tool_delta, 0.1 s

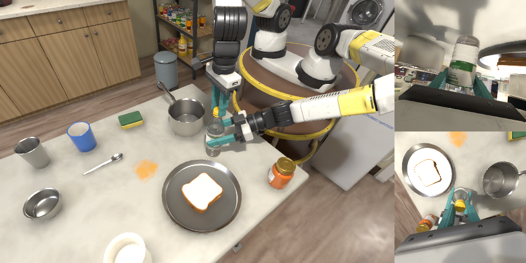R 81 439 526, 1 100 0, -50 0 86, 30. L 66 566 525, -91 42 -2, 3 1 -100, 63. Camera 659, 2 72 69, 100 -3 0

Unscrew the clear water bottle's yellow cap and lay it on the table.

R500500500499501446470 L500500500500500501494
